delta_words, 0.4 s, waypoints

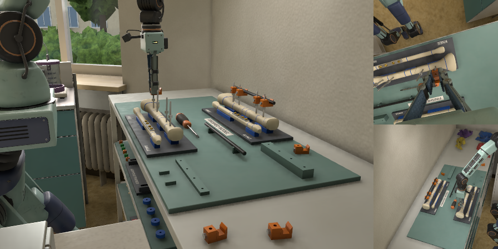R -114 218 1145, 1 100 0, -31 0 95, 17. Base. Camera 357, 0 29 96, 100 0 0

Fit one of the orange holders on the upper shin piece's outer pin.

R down 8 near 1 close 8 B500500500
